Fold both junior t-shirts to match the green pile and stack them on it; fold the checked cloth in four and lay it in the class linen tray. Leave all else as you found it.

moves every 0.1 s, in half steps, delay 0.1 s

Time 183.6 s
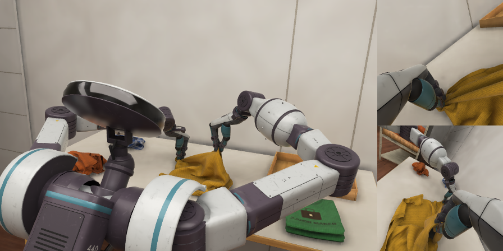C517 R536627591496600505428494569000t519549653i531564655m506558652e604595473 L494661649500600500452500413000t520452655i531440654m506437654e378598576

R501548454497504499500e521510457 L492500480
R499548455497504499500 L490500480e488490496
R496550458497504499500 L492500480
R492548460497504499500 L492500480
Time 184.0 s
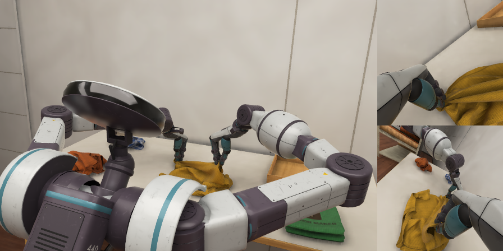C517 R536638581498600503430496572000t519549653i531564655m506558652e609598464 L493661645500600500451500413000t520452655i531440654m506437654e375597575

R491552461497504499500 L491506478
R490552463497504499500 L491502478
R488552464497504497500 L491502478
R486550465497504497500e509510479 L491500478
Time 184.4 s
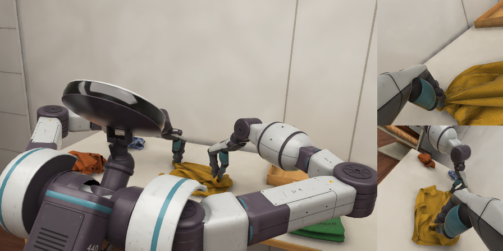C517 R534649573499600502433498574000t519549653i531564655m506558652e612602458 L491661640500600500451500413000t520452655i531440654m506437654e371597574

R487546468497504499500e509510479 L492502480
R492536475e507508484 L494502485e491494495
R493526483497502499500 L496500491
R497512493 L498500494
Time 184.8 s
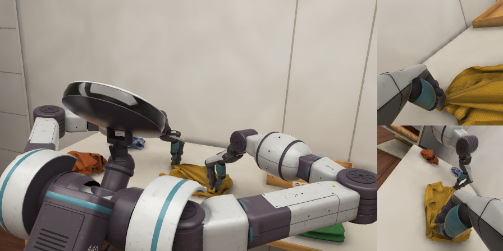C517 R532658566500600500434500575000t519549653i531564655m506558652e613604454 L490662636500600500451500413000t520452655i531440654m506437654e368597574

R499504496500500500500
hold
hold
hold
R500500500
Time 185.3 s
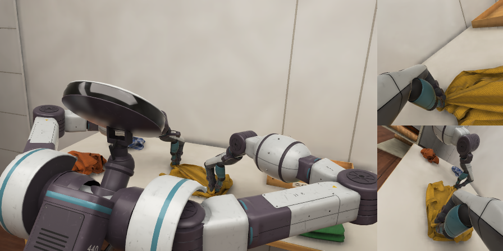C517 R531659566500600500435500576000t519549653i531564655m506558652e614605453 L489662635500600500451500413000t520452655i531440654m506437654e368596573

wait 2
Rt504516495i498487495m500501500
R502496499t503503498i498500499m500510501
Rt502489500i499514499m500520502
R500496500t502483501i499518499m500525504
Rt502481501i500517498m500519501
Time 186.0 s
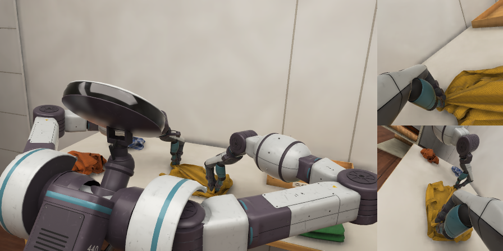C517 R532659566500600500435500576000t520548652i530569656m506566653e614605453 L489662635500600500451500413000t519452655i531440654m506437654e368596573

Rt500491500i500510500m500509500
R500498500i500502500m500501499
Rt500501500
hold
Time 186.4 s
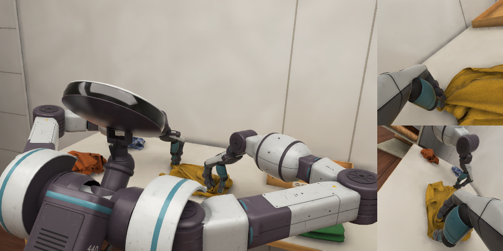C517 R532659566500600500435500576032t521532653i530585655m506584654e614604453 L489662635500600500451500413000t519451655i531440654m505437654e368596573

hold
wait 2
R500482500500504500500
R503462501500510500500
R504448505500516500500
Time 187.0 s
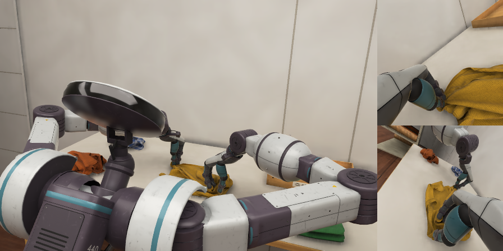C517 R532657566500600500435500576030t521533653i530583654m506583654e614604453 L489662635500600500451500413000t519451655i531440654m505437654e368596573

R505448507500520500500e496470501
R507458512500522500500e496468501
R510470515500522500500
R513478523500524500500
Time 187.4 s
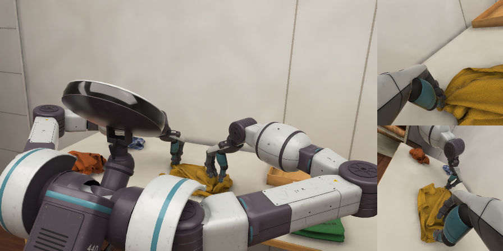C517 R533646567500600500447500585030t521533653i530583654m506583654e613598453 L489662635500600500451500413000t519451655i531440654m505437654e368596573

R514480529500526500500
R517482536500528500500
R519484542502528499500
R522488545502530499500e487480527
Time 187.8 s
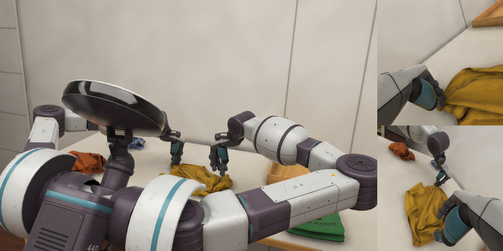C517 R536642573500600499464500593030t521533653i530583654m506583654e612595456 L489662635500600500451500413000t519451655i531440654m505437654e368596573

R522492549502530499500
R520494544502526499500
R516498535500520500500
R510500520
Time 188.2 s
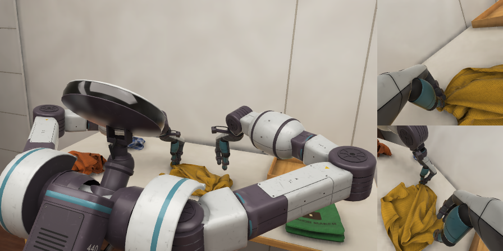C517 R540640583499600500485500599030t521533653i530583654m506583654e609592462 L489662635500600500451500413000t519451655i531440654m505437654e368596573

hold
R500500500501500497500
hold
R497500499
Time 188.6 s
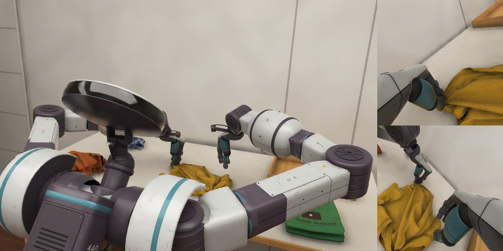C517 R542640586500600500490500599030t521533653i530583654m506583654e608592464 L489662635500600500451500413000t519451655i531440654m505437654e368596573

hold
hold
hold
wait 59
R499500503500496500500t500498500i500502500m500502500
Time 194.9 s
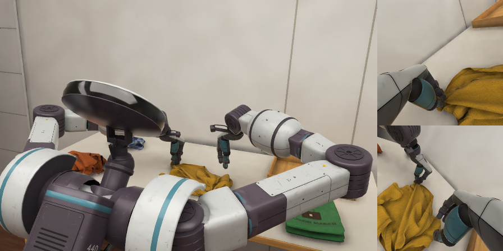C517 R542640586500600500489500599030t521533653i530583654m506583654e608592464 L489662635500600500451500413000t519451655i531440654m505437654e368596573

R498500505500492500500t500495500i500505500m500505500
R496500506500488500500t500492500i500508500m500508500
R495500509500484500500t500492500i500508500m500508500
R496502510500478500500
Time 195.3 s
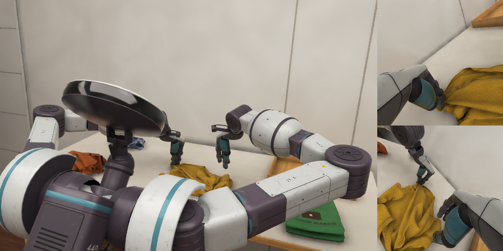C517 R541640587500600500482500598042t521527653i530589654m506589654e608592464 L489662635500600500451500413000t519451655i531440654m505437654e368596573

R494502511500474500500e499508507
R494502511501474502500e497508510
R494502513501474502500e496512512
R494502511500472500500e495514515
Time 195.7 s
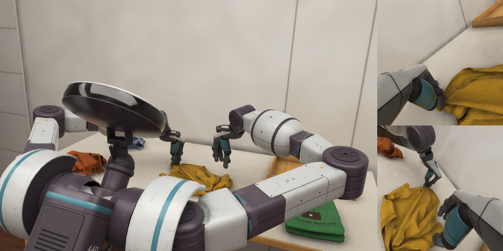C517 R540640589500600500464500593049t521523653i530593654m506593654e608594466 L489662635500600500451500413000t519451655i531440654m505437654e368597573

R492502512500472500500e492508518
R492506512498474501500
R494504511500474500500
R495508509500472500500
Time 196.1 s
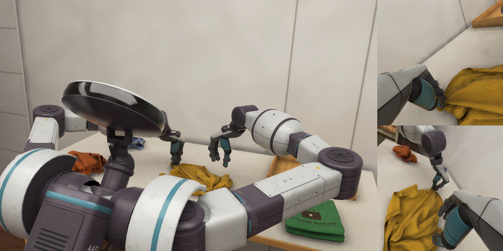C517 R538641592500600500446500584049t521523653i530593654m506593654e606596470 L489662635500600500451500413000t519451655i531440654m505437654e368596573

R493506509500472500500
R493504509498474501500
R493506509498474501500
R493506509501474502500
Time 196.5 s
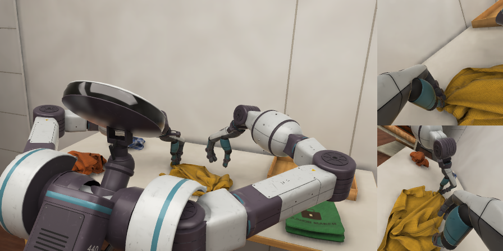C517 R537642594500600500430500571049t521523653i530593654m506593654e604600475 L489662635500600500451500413000t519451655i531440654m505437654e368596573

R495508509500474500500
R495506509500472500500e484508526
R493506509500472500500e482506531
R495508509500470500500e482510531
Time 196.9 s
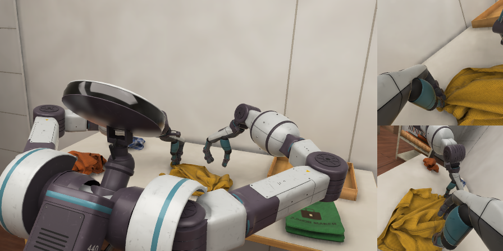C517 R535643596500600501416499555049t521523653i530593654m506593654e601604480 L489662635500600500451500413000t519451655i531440654m505437654e368596573

R495512509498468501500
R495510509497468499500
R494512507499468498500
R494514507500470500500
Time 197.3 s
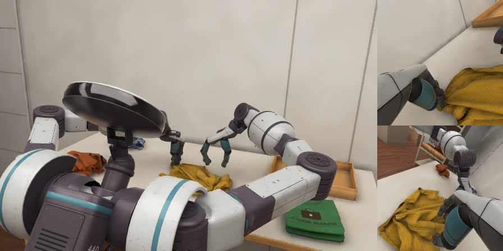C517 R534646597500600500406500533049t521523653i530593654m506593654e597607487 L489662635500600500451500413000t519451655i531440654m505437654e368597573

R494518507500472500500
R496518506499478498500
R495522504499482498500e484504519 L500500500
R496528501499486498500e488506513
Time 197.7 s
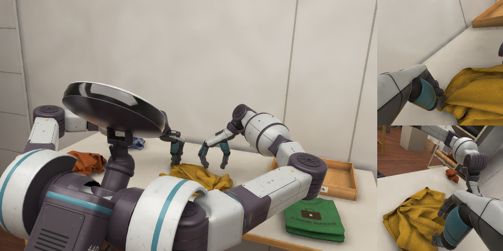C517 R533650599500600500401500514049t521523653i530593654m506593654e592610493 L489662635500600500451500413000t519451655i531440654m505437654e368597573

R496534501500492500500e493512509
R498540501498496501500
R501540502500498500500
R501532502500498500500
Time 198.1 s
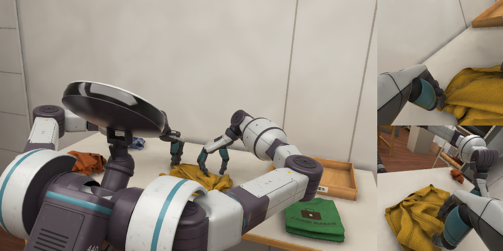C517 R532657599500600500400500508049t521523653i530593654m506593654e590613495 L489662635500600500451500413000t519451655i531440654m505437654e368597573

R500522500
hold
R500502500
hold
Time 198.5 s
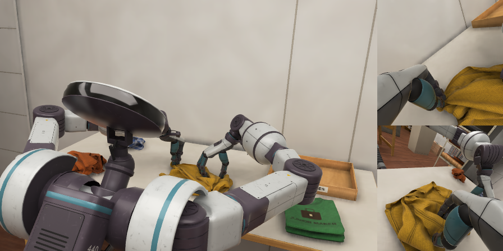C517 R532661599500600500400500508049t521523653i530593654m506593654e590616495 L489662635500600500451500413000t519451655i531440654m505437654e368596573

hold
Rt500505500i500497500m500497500
Rt500507500i500495500m500495500
hold
Rt500505500i500495500m500495500
Rt500504500i500495500m500495500
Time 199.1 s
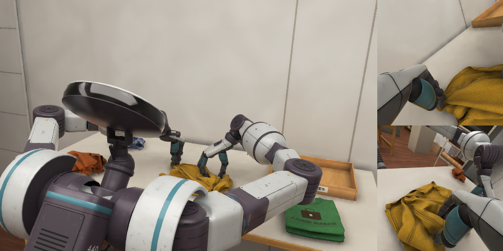C517 R532661599500600500400500508039t521529653i530589654m506589654e590616495 L489662635500600500451500413000t519451655i531440654m505437654e368596573

Rt500504500i500495500m500495500
Rt500504500i500495500m500495500
Rt500504500i500495500m500495500
Rt500504500i500495500m500495500
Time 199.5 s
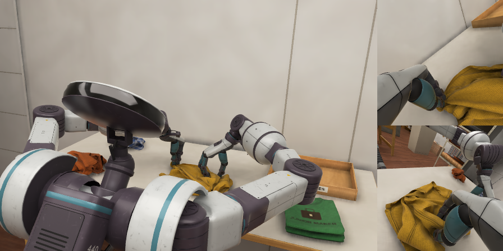C517 R532661599500600500400500508029t521533653i530583655m506583654e590615495 L489662635500600500451500413000t519451655i531440654m505437654e368596573

Rt500504500i500495500m500495500
Rt500505500i500495500m500495500
Rt500505500i500495500m500495500
Rt500505500i500495500m500495500
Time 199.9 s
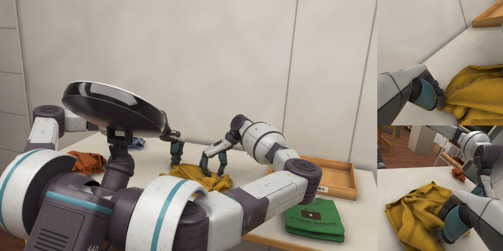C517 R532661599500600500400500508018t522538653i530577655m506577654e590615495 L489662635500600500451500413000t519451655i531440654m505437654e368596573

Rt500505500i500495500m500495500
Rt500505500i500495500m500495500
Rt500505500i500494500m500495500
Rt500505500i500494500m500495500
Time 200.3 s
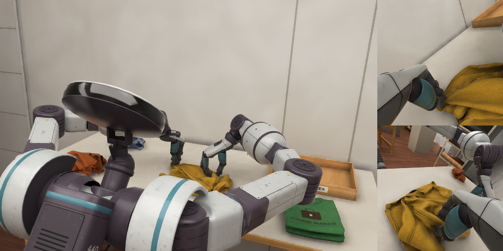C517 R532661599500600500400500508007t522544654i530571655m506571655e590615495 L489662635500600500451500413000t519451655i531440654m505437654e368596573

Rt500505500i500494500m500495500
Rt500507499i500493499m500495499
Rt500503499i500492499m500494500
Rt500506498i500495498m500498499
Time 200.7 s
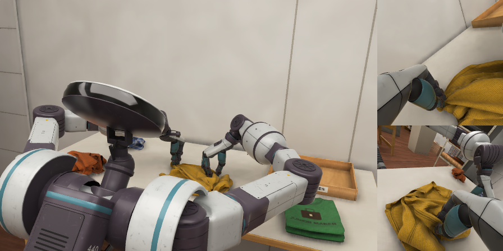C517 R532661599500600500400500508001t522545655i530567656m506566655e590615495 L489662635500600500451500413000t519451655i531440654m505437654e368596573

Rt500514496i499491497m500497498
Rt501522494i499489496m500495497
Rt502527492i499487495m500493497
hold
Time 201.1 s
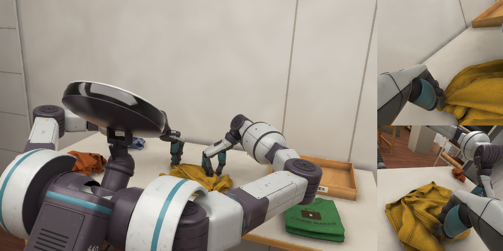C517 R532661599500600500400500508001t521543655i530563655m506565655e590615495 L489662635500600500451500413000t519451655i531440654m505437654e368596573

Rt502527491
Ri499486494m501493496
hold
hold
Rm501493497
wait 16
R503490501 L500492500
R507480501 L497482499
R511468500500502500500 L495470498500502500500
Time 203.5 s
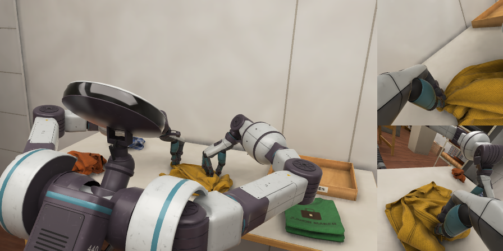C517 R532661599500600500400500508000t522544655i531563655m506565655e590615495 L489661635500600500451500413000t519451655i531440654m505437654e368596573

R515460500502504499500e505474496 L494464496500504500500
R518448501502504499500 L494454496500504500500
R519440499500504500500 L491446493500504500500
R518436497499506498500 L490440491500506500500e488472492
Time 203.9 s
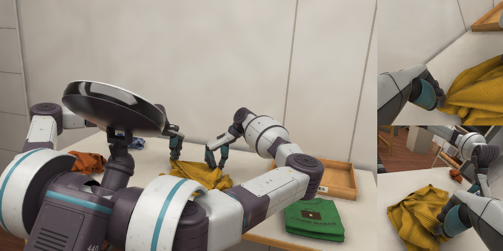C517 R536652599500600500400500510000t522544655i531563655m506565655e591610495 L488653634500600500450500414000t519451655i531440654m505437654e366594572

R518432497499506498500 L489436489500508500500e488468492
R517430495500506500500 L489432489500508500500e487474490
R517432493500508500500 L488434487498508501500e485480491
R514432492500508500500 L490432485500508500500e485474489
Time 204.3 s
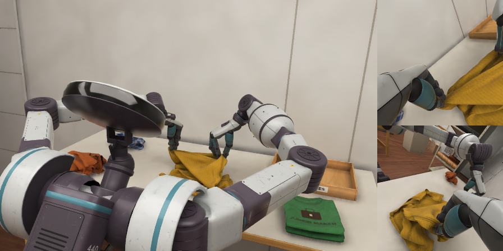C517 R539637599500600500401500514000t522544655i531563655m506565655e591604493 L486640632500600501445500416000t519451655i531440654m505437654e363588570

R513432488501506502500 L488430481500510500500
R511436485499506503500e508470482 L485432478502512499500
R510436481499508503500 L484432476502512499500
R506436478501508504500 L483430474501512497500
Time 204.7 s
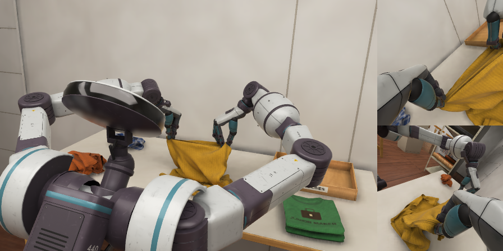C517 R542623596499600500402499520000t522544655i531563655m506565655e593597491 L484625628501600501439501421000t519451655i531440654m505437654e359583568

R506436476501508504500 L484432472503512497500m501506497e476478484
R505438474500508504500e513474473 L484432472503512497500
R503436471500508506500e514472471 L482430471503514497500
R501436471502510506500 L481430469503514497500
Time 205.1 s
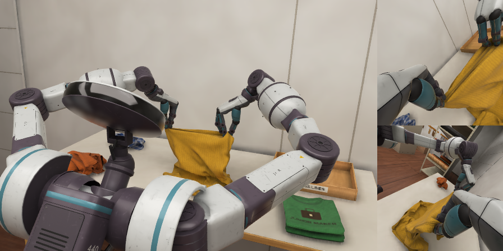C517 R543609592496600501403496526000t522544655i531563655m506565655e596591486 L480610622503600504432505427000t519451654i531441654m506437654e354579564

R500436472501510504500 L481434469503512497500e484506493
R498440473500508504500e509478479 L482436471503512497500e488516498
R497438475500508504500e507474480 L482436473501512497500e490504496
R496432474501508504500e505472481 L482430471502512499500
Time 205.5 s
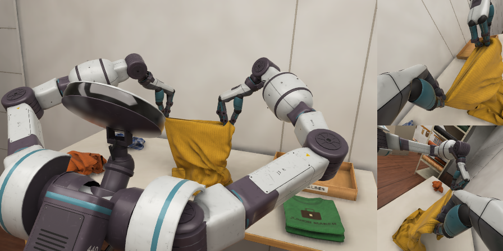C517 R543595586492600503406492532000t522544655i531563655m506565655e598587481 L477595615507600506425509434000t519451654i531441654m506437654e350579562

R495432467502508506500e506476478 L483432468504510499500e494496496
R495432465502508506500e507474475 L483430468503510497500e498504501
R493434466501508504500e507472474 L482434471501510497500
R490434465501506504500e504474479 L480434471501510497500
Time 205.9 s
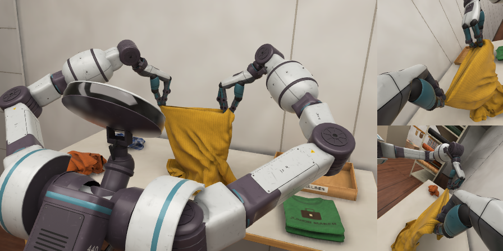C517 R541580579489599505408488538000t521544655i531563655m506565655e600581476 L474580608510599508420512441000t519451654i531440654m506437654e348578561

R490434463501506504500e506476476 L480434467503510497500e499494496
R488434460502508506500e507474474 L480434467503510497500e503506503
R487436458502508506500e507478474 L480438467503510497500
R489438457502508506500e507480474 L480438465502508495500
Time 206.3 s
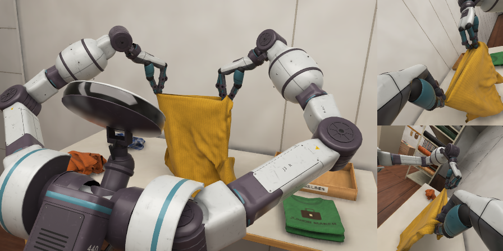C517 R538566572486599507411484542000t521544655i531563655m506565656e601575471 L471565601513599509417516447000t519451654i531440654m506437654e348577561

R487440458502508506500e506478472 L479440463502510495500
R487442456502508506500e505478470 L475442460502510495500e503502503
R485444452502508506500e506492478 L475444458502510495500e505508507
R484450450502508506500e509504484 L475450458502510495500
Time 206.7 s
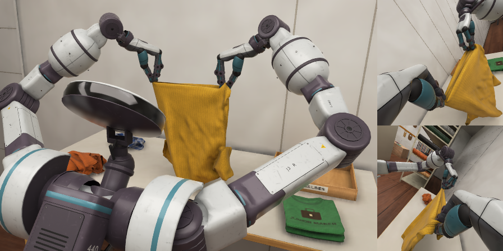C517 R535552563482598510414480547000t521544655i531563655m506565656e602571465 L467552592518598510414521454000t519451654i531440654m506437654e347575560

R484454450503506507500 L474452457502510495500
R484456448505506507500 L472456453502510495500
R482458449505506507500 L474460452502508495500
R485466457502506506500e508502482 L477468460502508495500
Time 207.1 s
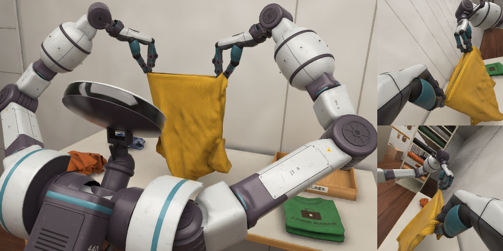C517 R530542552478597514418474551000t521544655i531563655m506565656e604570460 L462542583524596511412526461000t519451654i531440654m506437654e345575559

R488476466501504504500e505508496 L481474469500506496500
R492484475501502504500e505510496 L485482480500504496500e501508504
R495488483501502504500 L490488485501504497500e507510508
R498494490 Le505510507
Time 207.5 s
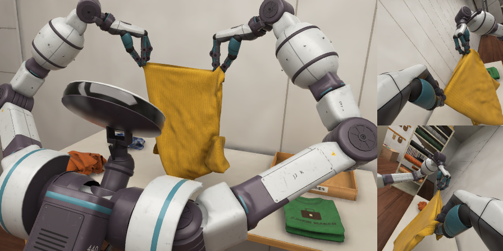C517 R527536544475595517420470553000t521544655i531563655m506565656e605571457 L459535575528595512411531465000t519449654i531441654m506435655e343575557

R500498496
L498500501498500501500
hold
hold
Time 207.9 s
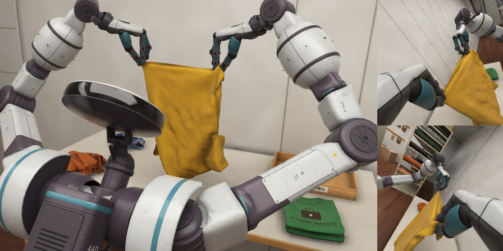C517 R527535543474595518421469553000t521544655i531563655m506565656e606571456 L458535573529595512411531466000t519449654i531441654m506435655e344576558

hold
hold
hold
hold
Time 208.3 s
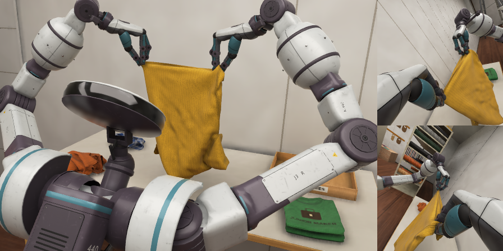C517 R527535543474595518421469553000t521544655i531563655m506565656e606571456 L458535573529595511411531466000t519449654i531441654m506435655e344576558

hold
hold
hold
hold
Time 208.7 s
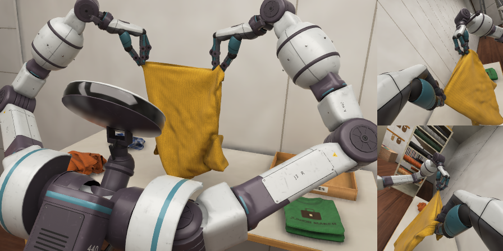C517 R527535543474595517421469553000t521544655i531563655m506565656e606571456 L458535574529595511411531466000t519449654i531441654m506435655e344576558

hold
hold
hold
hold
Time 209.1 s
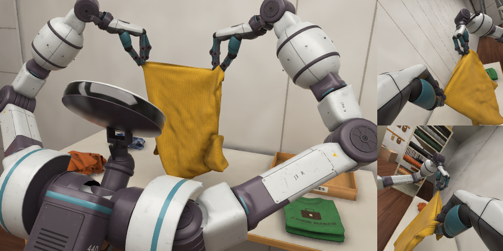C517 R527535543474595517421469553000t521544655i531563655m506565656e606571456 L458535573529595511411531466000t519449654i531441654m506435655e344576558

hold
hold
hold
hold
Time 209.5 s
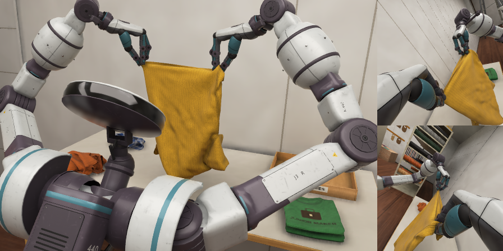C517 R527535543474595517421469553000t521544655i531563655m506565656e606571456 L458535573529595511411531466000t519449654i531441654m506435655e344576558

hold
R496502491 L495502493500500500500
R492504480 L491506482500502500500
R486508471 L486508471500504500500
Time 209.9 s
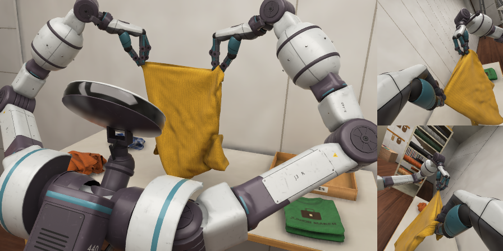C517 R526535542474595517421469553000t521544655i531563655m506565656e606571456 L458535572529595511411531467000t519449654i531441654m506435655e344576558

R484512465 L484510465500504500500
R484516465 L485516467498504501500
R486522471 L489522472498504501500
R493532488497500499500 L495530487
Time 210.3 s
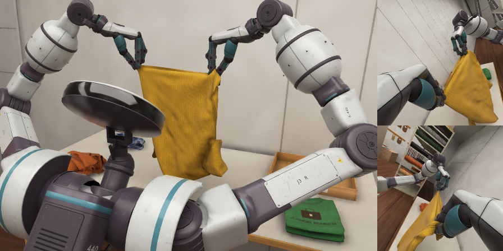C517 R523538534475595518421469553000t521544655i531563655m506565656e608573452 L455538565529595510410531470000t519449654i531441654m506436655e340578557

R501540504e508516488 L501540504498498501500e480518493
R509552522497500497500e508520493 L509554522497496503500e483518494
R515562533e507526501 L514562535498494505500
R519562542497500497500e506528509 L519562542497492503500
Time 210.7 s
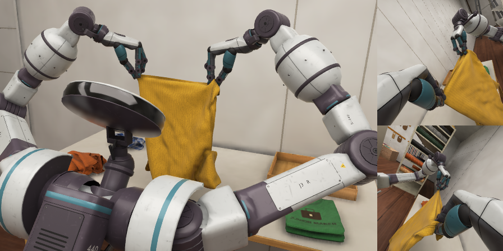C517 R523547536476596516421471554000t521544655i531563655m506565656e610577450 L455547566527596510410529469000t519449654i531441654m506436655e336582555

R522556543497500497500e504524509 L522558543497492503500
R521552546498500494500 L521550546500492504500
R521546547 L521546547500494504500
R522542549499502496500 L523542551499494503500
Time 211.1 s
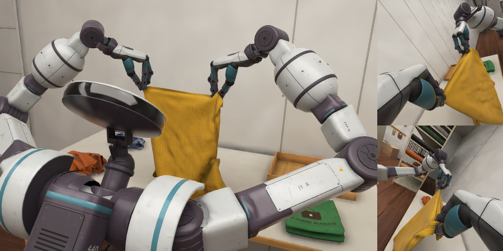C517 R527559545479597514420474554000t521544655i531563655m506565656e611582452 L460559575524597510411526463000t519449654i531441654m506435655e336586556

R523540553496502495500 L524540555499492503500
R525540557496502495500e494506522 L525538557500490504500
R525540557499504496500 L525540557500492504500
R526538554499504496500 L526540554499492503500e520508513
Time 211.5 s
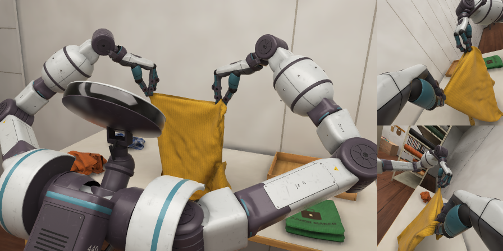C517 R532568557481597512420477556000t521544655i531563655m506565656e610585457 L464568587521597510412523458000t519449654i531441654m506435655e340589560

R525540552499502496500 L526540554499492503500e517504510
R523542553499502496500 L523542553499492503500
R523544551499504496500 L522544554499490503500
R522546549499504496500 L523546551499490503500
